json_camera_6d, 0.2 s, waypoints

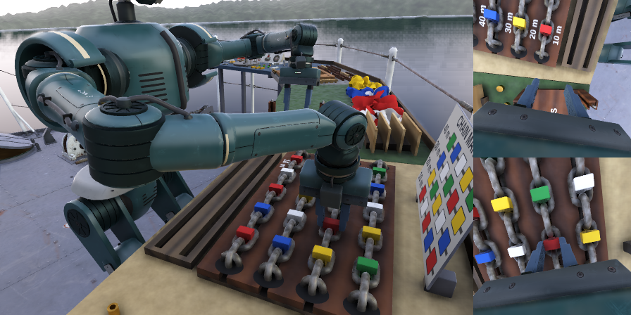R 179 119 589, 12 80 58, 91 15 -39, 29. L 180 -144 944, -6 97 24, -90 -15 40, 50. Base. Camera 399, -3 -91 -41
{"right": {"position": [0.179, 0.119, 0.589], "rotation": [0.403, -0.575, 0.712, 0.907, 0.147, -0.394], "gripper": 0.029}, "left": {"position": [0.180, -0.144, 0.944], "rotation": [-0.425, 0.190, -0.885, -0.903, -0.152, 0.402], "gripper": 0.050}, "base": [0.000, 0.000, 0.000]}

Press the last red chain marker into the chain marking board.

{"right": {"position": [0.178, 0.134, 0.596], "rotation": [0.405, -0.566, 0.718, 0.908, 0.158, -0.388], "gripper": 0.016}, "left": {"position": [0.182, -0.143, 0.943], "rotation": [-0.424, 0.190, -0.886, -0.904, -0.153, 0.400], "gripper": 0.050}, "base": [0.000, 0.000, 0.000]}
